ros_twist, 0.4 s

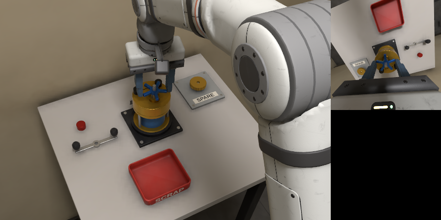R 614 -30 140, 0 0 -100, 21 98 0, 54. Camera 92 220 763, 56 -30 -77, -44 -90 3

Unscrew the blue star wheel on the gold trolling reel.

twist: {linear: {x: 0.000, y: 0.000, z: 0.000}, angular: {x: 0.00, y: 0.00, z: 0.00}}
gripper: {position: 0.066}
